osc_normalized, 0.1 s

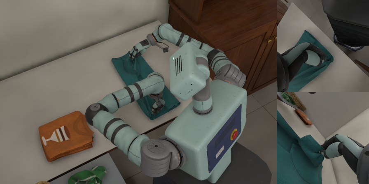R 599 -216 82, 26 42 -87, 31 82 48, 0, tips 13 41 102, 18 43 105, 4 44 105. L 337 -47 33, 17 51 -84, 27 80 54, 0, tips 13 -43 100, 19 -47 105, 3 -44 104. Base. Camera -154 646 1331, 38 -46 -80, -76 -65 1

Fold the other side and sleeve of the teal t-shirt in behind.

[-0.010, -0.026, -0.044, 0.032, -0.011, 0.011, 1.00, -0.001, -0.006, 0.007, -0.001, 0.001, 0.007, 0.000, 0.000, 0.000, -0.003, -0.009, -0.008, 0.034, -0.007, -0.001, 1.00, 0.000, 0.000, 0.000, 0.000, 0.000, 0.000, 0.000, 0.000, 0.000, 0.000, 0.000, 0.000]
